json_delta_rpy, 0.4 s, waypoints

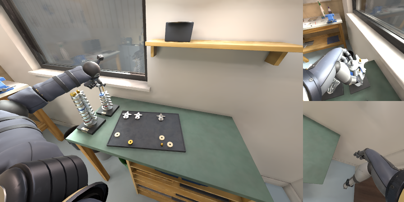R 515 -359 279, 0 0 -100, 100 0 0, 96, tips 15 -12 123, 21 106 124, 4 106 125, -13 107 122, -28 104 102. L 478 664 235, 50 14 -85, 26 -97 0, 22, tips 17 -21 107, 17 -72 107, 6 -45 63, -10 -43 56, -22 -41 51. Base. Head 30 36. Camera 125 45 558, 70 41 -59, 51 -86 0

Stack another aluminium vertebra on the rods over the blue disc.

{"right": {"position": {"x": 0.3, "y": -0.4, "z": -0.3}}, "left": {"position": {"x": -0.3, "y": -0.5, "z": -55.1}, "rotation": {"roll": 0.0, "pitch": 0.0, "yaw": -0.1}, "grip": 0.08, "thumb": {"thumb_x": 1.1, "thumb_y": -12.0, "thumb_z": -3.3}, "index": {"index_x": 1.7, "index_y": 11.8, "index_z": -4.7}, "middle": {"middle_x": 0.0, "middle_y": 0.3, "middle_z": 0.1}, "ring": {"ring_x": -0.1, "ring_y": -0.3, "ring_z": -0.2}, "little": {"little_x": 0.4, "little_y": 0.0, "little_z": 0.0}}, "head": {"pan": -0.1, "tilt": 0.0}}
